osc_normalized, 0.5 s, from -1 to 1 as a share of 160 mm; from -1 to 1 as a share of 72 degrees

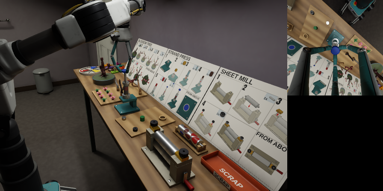R 565 15 220, 1 0 -100, -22 98 0, 27, tips 0 -19 198, 17 10 199, -18 11 199. Base. Camera 305 -928 533, 32 85 -42, 93 -36 0

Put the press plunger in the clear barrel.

[0.002, 0.002, -0.009, 0.000, 0.000, 0.000, 0.64, 0.000, -0.074, 0.020, 0.097, 0.059, 0.028, -0.100, 0.057, 0.032, 0.000, 0.000, 0.000]
